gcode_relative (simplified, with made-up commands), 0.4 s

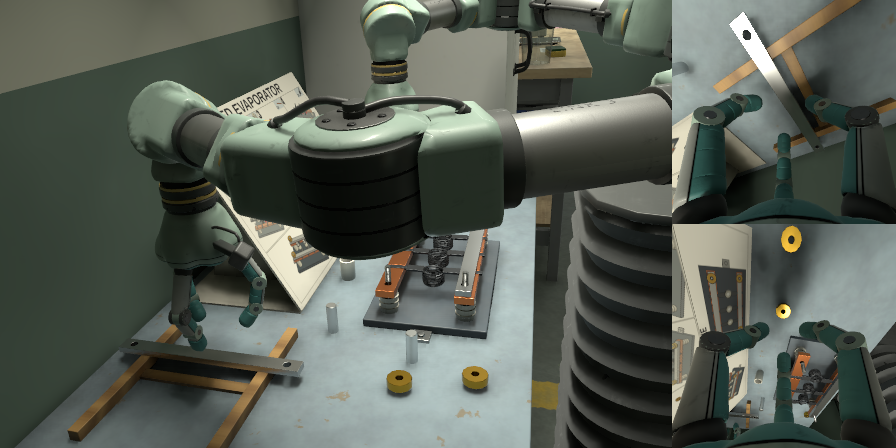R 499 -232 965, 0 0 -100, -95 32 0, 40, tips 0 -28 147, 25 14 147, -24 14 147. L 619 214 917, -1 -1 -100, 1 100 -1, 57, tips 0 36 147, 32 -18 147, -32 -18 147. Base. Camera 272 738 1289, 31 -87 -39, -95 -30 -8

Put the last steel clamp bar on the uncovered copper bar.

T2 G91 G1 X0.1 Y-0.1 Z-3.4 A0.2 B0.0 C0.0 S56.9
